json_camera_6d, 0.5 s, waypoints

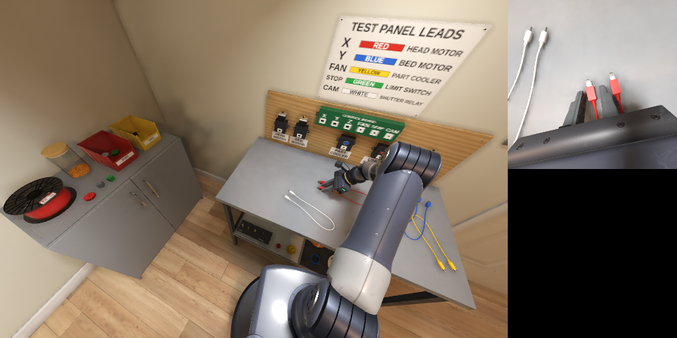R 361 96 871, -55 40 73, 32 -71 63, 26. Base. Camera 1537, 0 -66 -75
{"arm": {"position": [0.361, 0.096, 0.871], "rotation": [-0.769, -0.582, -0.263, 0.318, -0.706, 0.633], "gripper": 0.026}, "base": [0.000, 0.000, 0.000]}

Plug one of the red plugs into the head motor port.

{"arm": {"position": [0.361, 0.097, 0.874], "rotation": [-0.774, -0.577, -0.259, 0.317, -0.708, 0.631], "gripper": 0.000}, "base": [0.000, 0.000, 0.000]}
